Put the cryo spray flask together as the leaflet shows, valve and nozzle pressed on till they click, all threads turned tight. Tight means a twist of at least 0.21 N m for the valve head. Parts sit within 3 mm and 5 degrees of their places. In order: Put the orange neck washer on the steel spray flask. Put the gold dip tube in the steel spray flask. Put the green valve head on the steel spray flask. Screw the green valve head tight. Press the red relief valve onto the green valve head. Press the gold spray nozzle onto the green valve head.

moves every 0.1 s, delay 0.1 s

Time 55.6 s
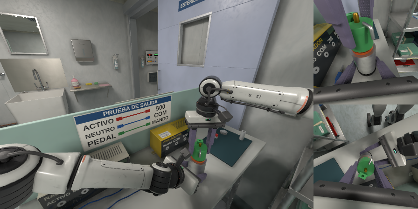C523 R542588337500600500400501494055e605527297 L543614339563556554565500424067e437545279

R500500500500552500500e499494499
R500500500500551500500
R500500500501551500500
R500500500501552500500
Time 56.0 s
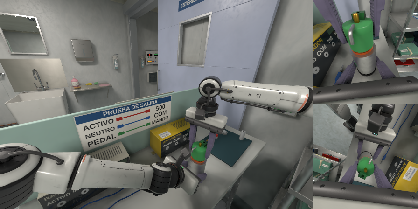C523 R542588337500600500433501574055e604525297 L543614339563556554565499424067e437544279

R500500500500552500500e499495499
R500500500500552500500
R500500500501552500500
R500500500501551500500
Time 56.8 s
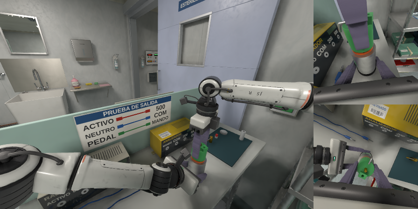C523 R542588337500600500569500572055e604522296 L543614339563556554565500424067e437545279

R500500500501552499500e498494499
R500500500501551499500
R500500500501551500500
R500500500501552500500e498493498
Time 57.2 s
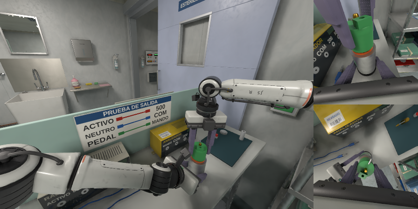C523 R542588337500600500600500491055e604520295 L543614339563556554565499424067e437545279

R500499500500552499500
R500499500500552499500
R500500500500552500500
R500500500501551500500
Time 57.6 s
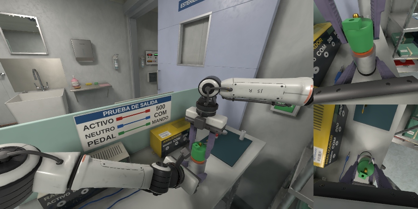C523 R542588337501600500563499422055e603517295 L543614339563556554565499424067e437544279

R500500500501551500500e498492498
R500499500500552500500
R500499500500549500540
R500499500500531500540
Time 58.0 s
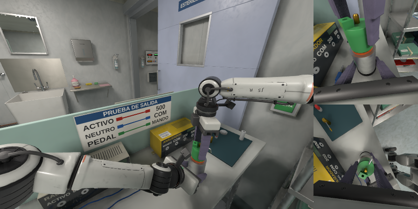C523 R542588337500600500498500400055e603515294 L543614339563556554565500424067e437544279

R500499500500513500540
R500500499500504500534
hold
hold
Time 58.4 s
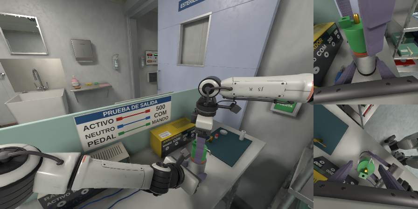C523 R542588338500600500459500409095e602514294 L543614339563556554565500424067e437545279

hold
hold
hold
hold
R500500500500477500500
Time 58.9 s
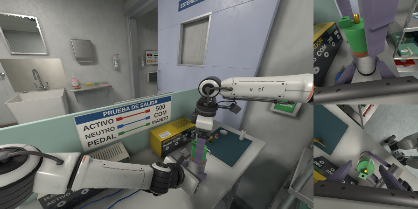C523 R542588337500600500460500409100e602514294 L543614339563556554565500424067e437545279

R500500500500455500500e500503501
R500500500500449500500
R499499500500448500500
R500499500500448500500
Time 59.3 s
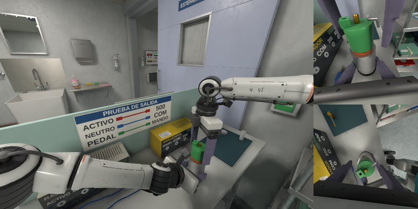C523 R542588337500600500522500402100e603516294 L543614339563556554565500424067e437544279

R500500500500448500500e502504501
R500500500500448500500
R500500499500448500500
R500500499500448500500
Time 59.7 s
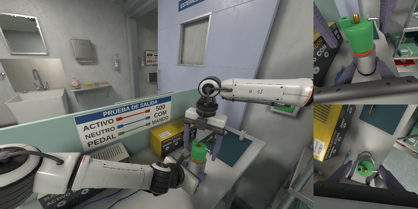C523 R542588338501600500586500448100e603518295 L543614339563556554565500424067e437545279

R500500500500448500500e500503501
R500500500500448500500
R500500500500448500500
R500500500499448500500
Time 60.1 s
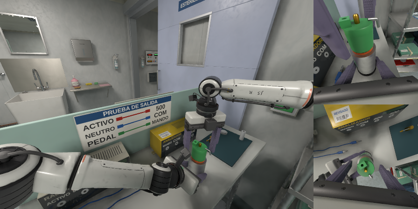C523 R542588337500600500599499516100e604520296 L543614339563556554565500424067e437544279

R500499500499448500500e500502501
R500500500500448500500
R500500500500448500500
R500500499500448500500
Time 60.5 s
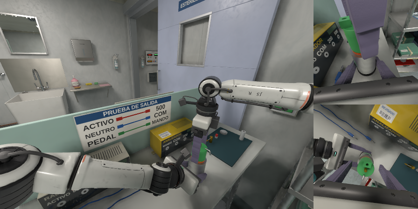C523 R542588337501600500557500582100e604523296 L543614339563556554565500424067e437545279

R500500499500449500500e501502500
R500500500500449500500
R500500500499448500500
R500500500499448500500
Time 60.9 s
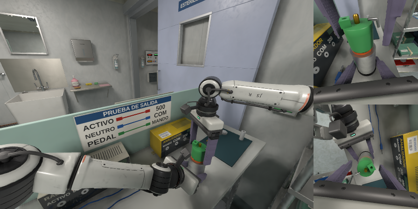C523 R542588337500600500471500596100e605524297 L543614339563556554565500424067e437545279

R500499500500448500500e500501500
R500500500500448500500
R500500500500448500500
R500500500500448500500
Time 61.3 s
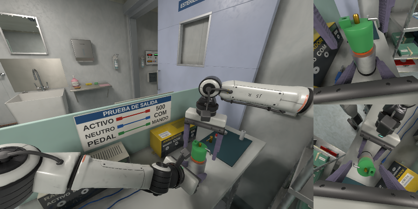C522 R542588338500600500411500545100e605526297 L543614339563556554565500424067e437544279

R500500499500448500500e499501501
R500500499500448499500
R500499500500448499460
R500500500499448500460
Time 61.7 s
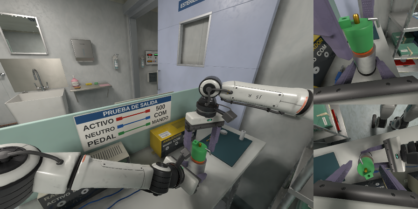C523 R542588337501600500406501467100e605527297 L543614339563556554565500424067e437544279

R500500500499452500460e499500501
R500500500500471500460
R499499500501490500479
hold
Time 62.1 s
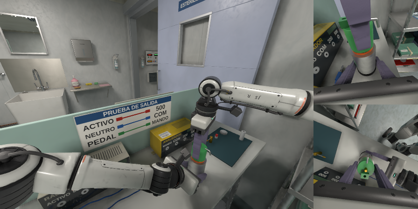C523 R542588338501600500437500422060e605528298 L543615339563556554565500424067e437545279

hold
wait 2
R500500500500522500500
R500500500500545500500
R500500499500552500500
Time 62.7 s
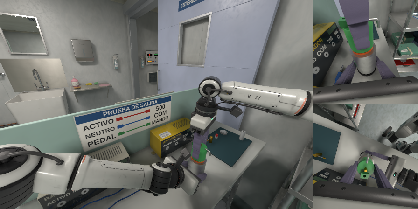C523 R542588337501600500428501431056e605528298 L543615339563556554565500424067e437545279

R500500499500552500500e500497499
R500500500500551500500
R500500500501551500500
R500500500501552500500e500494498
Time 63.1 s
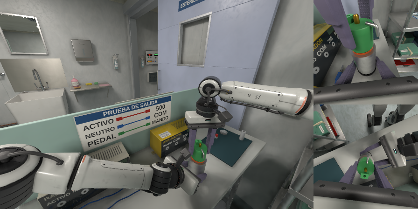C523 R542588337501600500400501503056e604527298 L543614339563556554565500424067e437545279

R500500500500552500500
R500500500500552500500
R500500499501552500500
R500500499501552500500e500495498
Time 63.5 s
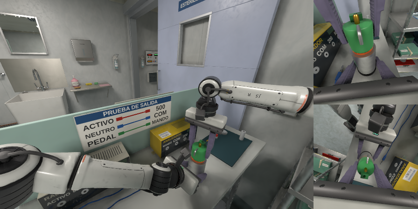C522 R542588338501600500425501567056e604526297 L543614339563556554565499424067e437545279

R500500500500552500500
R500500500500552500500
R500500500501552500500
R500500500501551500500e500494498
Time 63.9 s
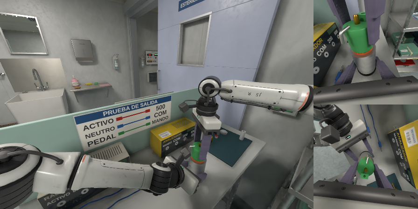C523 R542588337501600499506501600056e604524297 L543614339563556554565500424067e437544279

R500500500501551500500
R500500500501552500500
R500500500501552500500
R500500500501552499500e498494499
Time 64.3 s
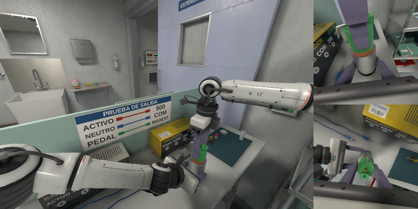C523 R542588337500600500576500565056e604522296 L543614339563556554565500424067e437545279

R500500500501552499500
R500500500501552499500
R500500500501552500500e498494499
R500500500501551499500
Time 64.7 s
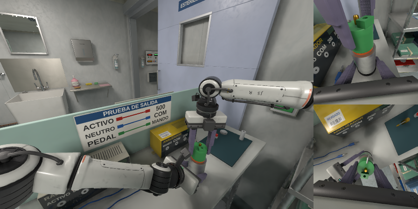C523 R542588337500600500600500501056e604520296 L543614339563556554565499424067e437545279

R500500500500551499500
R500500500500552500500
R500500500501552500500e498492498
R500500500500552499500
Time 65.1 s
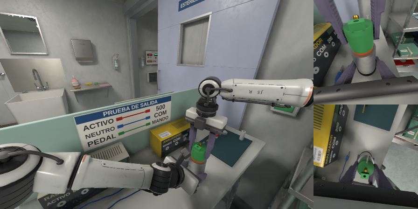C523 R542588337500600500563500423056e604519295 L543614339563556554565499424067e437544279

R500500500500552500500
R500500500501552500500
R500500500501548500540e497492498
R500500500500531500540
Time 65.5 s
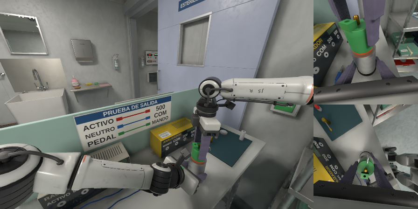C523 R542589337500600500489500401056e603516294 L543615339563556554565500424067e437545279

R500500500500513500540
R500500500500504500540
R500500500500500499540
R500500500500499499530
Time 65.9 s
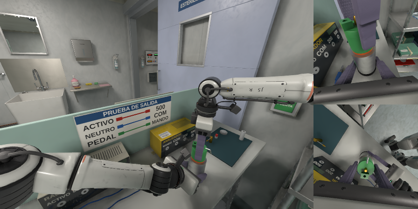C523 R542589337500600500460500408070e602514294 L543615339563556554565500424067e437545279

hold
hold
hold
hold
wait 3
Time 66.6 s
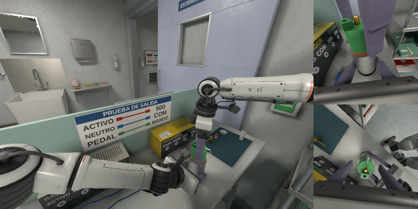C523 R542589337501600500461500408096e602514294 L543615339563556554565500424067e437545279

hold
hold
hold
R500500500500477501500
R500500500500454501500
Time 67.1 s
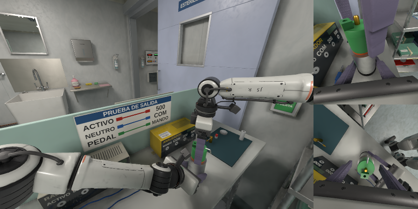C523 R542589338501600500465500406100e602514294 L543615339563556554565500424067e437545279

R500500499500447500500
R500499499500447499500
R500499500500447500500e500503501
R500500500499446500500
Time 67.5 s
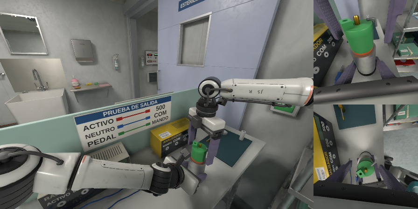C523 R542589337501600500535500406100e603518295 L543615339563556554565500424067e437545279

R500500500500446500500
R500500500500447500500
R500500500500447500500e501503501
R500500500500446500500
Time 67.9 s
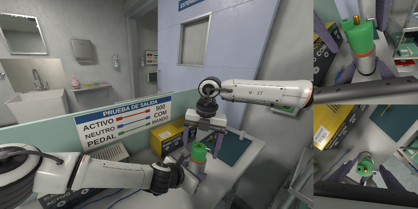C523 R542588337501600500596499472100e604520295 L543614339563556554565500424067e437545279

R500500499500446500500
R500500500499447500500
R500500500499447500500e500503501
R499500500500446500460
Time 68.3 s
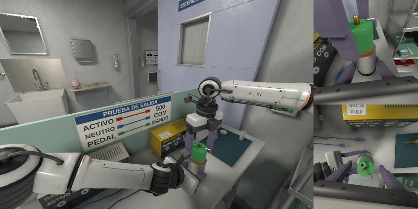C523 R542589337501600500586500551100e604522296 L543615339563556554565500424067e437545279

R499499500500446500460
R500500500500450500460
R500500500500470500460
R500500499500490500500
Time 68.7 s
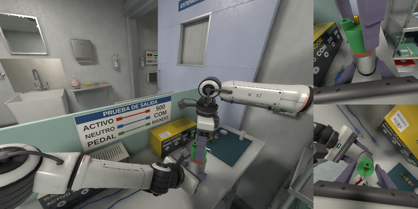C523 R542589337501600500527500596061e604524297 L543614339563556554565500424067e437545279

hold
R500500500
hold
hold
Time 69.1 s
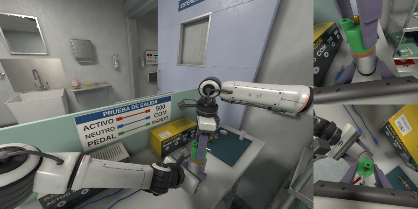C523 R542589337501600500523500597055e604524297 L543614339563556554565500424067e437544279

hold
R500500500500520500500e499495499
R500500500500540500500
R500500500500547500500
R500500500500547500500
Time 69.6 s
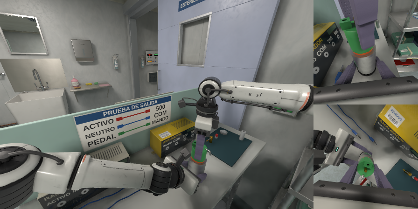C523 R542589337501600500543500590055e604523296 L543615339563556554565500424067e437544279

R500500500500547500500e499494498
R500500500501547500500
R500500500501546500500
R500500500500546500500
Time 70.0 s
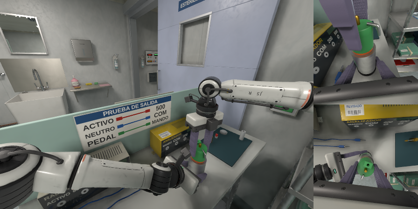C522 R542588337500600500595500530055e604521296 L543614339563556554565500424067e437544279

R500500500500547500500e499494499
R500500499501547500500
R500500500501546499500
R500500500500546500500
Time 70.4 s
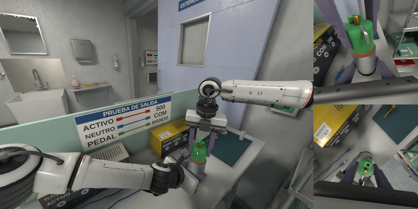C523 R542589337500600500595500469055e604520295 L543615339563556554565500424067e437545279

R500500500500541500500e498494498
R500500500500536500500
R500500500500533500500
R500500500500531500500
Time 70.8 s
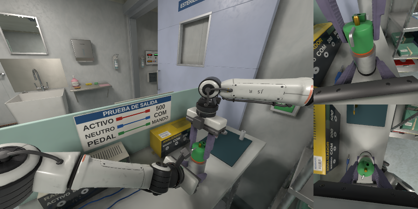C522 R542588337500600500551500414056e603517295 L543614339563556553565499424067e437544279

R500500500500520500500
hold
R500499500500502499500
hold
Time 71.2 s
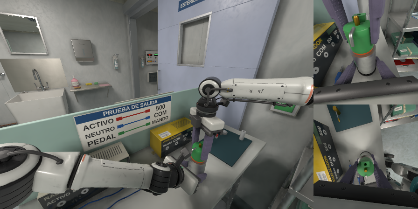C523 R542589337500600500525500403055e603517295 L543614339563556553565499424067e437544279

hold
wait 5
R500498499500501500493
hold
hold
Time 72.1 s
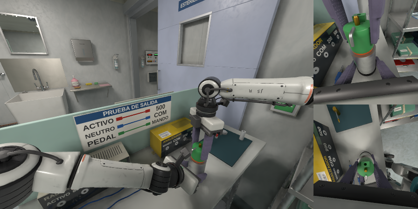C523 R542589337501600500524500403055e603517294 L543614339563556553565499424067e437544279

R500499500500500500504
hold
L500500500
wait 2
R500498499500505500500
R500498499500513500500
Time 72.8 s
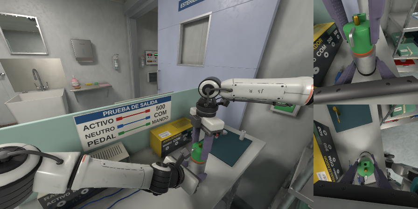C523 R542589337501600500525500403054e603517294 L543614339563556554565500424067e437544279

R500498500500520500500
R499499501500523500500
R500499501500520500500
R500499500
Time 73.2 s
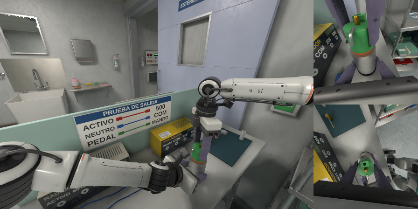C523 R542588337501600500504500400056e603516295 L544614338565556551562500422067e437544279

hold
hold
R499499500501503500540
R500499500501503501540
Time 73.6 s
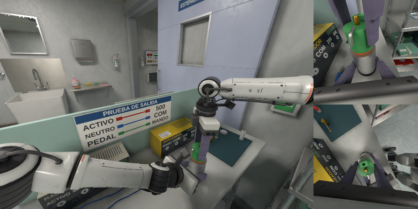C523 R542588337501600500497500400055e603516295 L543614338564556553564500423067e437544279

R500499500500502501540
R500499500500502500540
R500500500500502500521
R500501500500501500500
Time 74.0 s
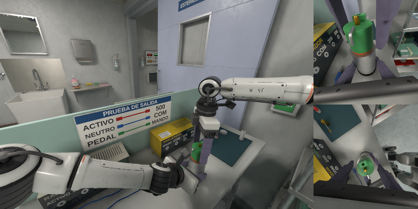C522 R542588337501600500495500400095e603516295 L543614339563556554565500424067e437545279

hold
hold
R500498500
R500488500e499492497
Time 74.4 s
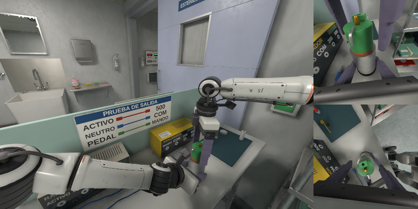C522 R542588337501600500494500400100e603516294 L543614339563556554565500424067e437545279

R500476500
R500469500
R502468502500499499500
R511475511500496498500
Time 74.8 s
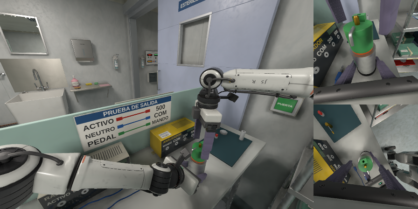C522 R542579337501600500494500400100e602513293 L543614339563556554565500424067e437545279

R521485520500492496500
R528497529500488494500
R532507534501486493500
R534513536501486492500
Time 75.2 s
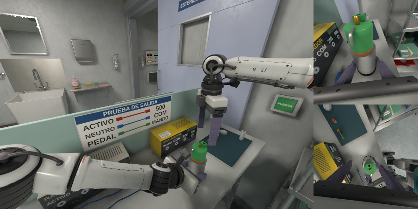C522 R550572346506600500506500400100e600511294 L543614339563556554565500424067e437545279

R533515536502486492460
R531516536503486492460e493505507
R531518536503486492460
R531519537503485493500
